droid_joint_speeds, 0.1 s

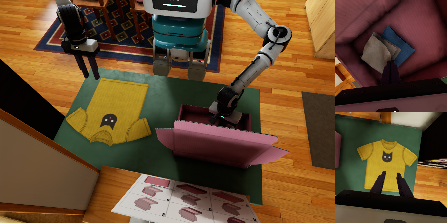R joints 130 52 -123 100 -75 78 41, 507 -300 251, 21 0 -98, 0 -100 0, 40. L joints 85 42 -100 77 82 -78 14, 554 313 38, 5 13 -99, -39 -91 -14, 2. Torso joints 327. Base. Camera 968 180 903, -46 -15 -87, -22 97 -5

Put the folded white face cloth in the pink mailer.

[0.00, 0.00, 0.00, -0.01, 0.00, 0.00, 0.00, 0.69, 0.05, -0.08, 0.03, -0.02, 0.00, -0.12, 0.35, 0.96, 0.000, 0.000, 0.000, 0.00]
